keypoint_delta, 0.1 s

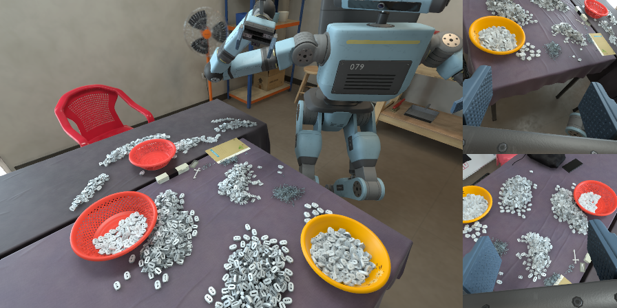R 70 176 777, -24 46 -85, -96 -23 14, 94. L 655 308 554, -92 35 -17, -22 -10 97, 94. Camera 650, -1 61 79, 100 1 0

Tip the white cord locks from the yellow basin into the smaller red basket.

R500478500 L500479500500500500500500500
